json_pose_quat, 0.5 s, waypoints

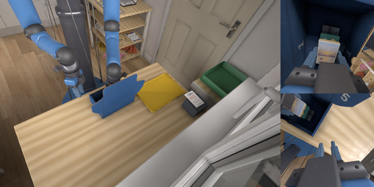R 438 -64 152, 17 5 -98, 85 -51 12, 25. L 438 123 47, 0 0 -100, -96 -27 1, 57. Base. Camera 977 -39 834, -51 33 -79, 38 91 14
{"right": {"position": [0.438, -0.064, 0.152], "rotation": [0.022, 0.864, 0.496, 0.085], "gripper": 0.025}, "left": {"position": [0.438, 0.123, 0.047], "rotation": [0.002, 0.798, -0.603, -0.002], "gripper": 0.057}, "base": [0.000, 0.000, 0.000]}

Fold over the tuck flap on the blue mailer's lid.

{"left": {"position": [0.438, 0.123, 0.048], "rotation": [0.002, 0.798, -0.603, -0.001], "gripper": 0.072}}
